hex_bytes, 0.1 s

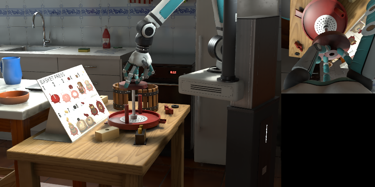R -24 362 1804, -18 97 17, -72 -24 65, 36, tips 0 -1 142, 111 -36 130, 22 28 146, -31 28 147, -25 -9 108. Base. Camera 578, 0 23 97, 100 2 0

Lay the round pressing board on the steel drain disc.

8047D18BB7D47FE7FADDD800800800800800800800800800800800800800800800800800800
